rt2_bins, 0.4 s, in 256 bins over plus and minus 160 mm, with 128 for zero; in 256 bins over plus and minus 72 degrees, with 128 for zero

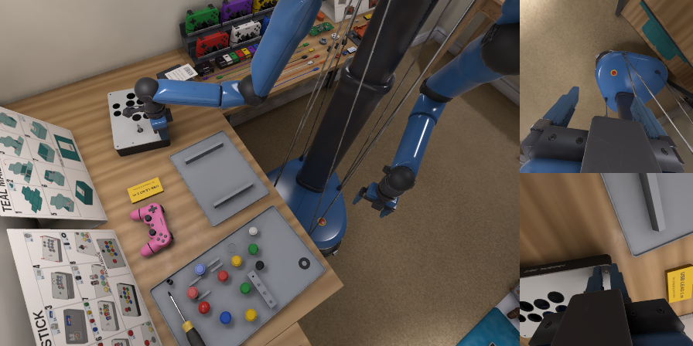R 310 -567 847, 0 1 -100, 69 73 0, 17. L 180 216 793, 0 0 -100, 0 -100 0, 94. Base. Camera 739 -33 1734, -45 -15 -88, -45 89 8

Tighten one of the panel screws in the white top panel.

0 128 128 128 128 128 127 193 128 128 128 128 128 128 0 128 128 128
